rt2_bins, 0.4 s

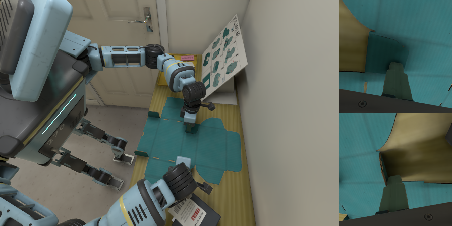R 615 -12 43, -4 34 -94, 9 -94 -34, 0. L 591 188 22, 2 -26 -97, 9 -96 26, 0. Base. Camera 641 -152 668, -21 51 -83, 95 31 -5

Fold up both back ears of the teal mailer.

0 124 168 124 115 126 128 255 128 128 128 128 128 128 255 128 128 128
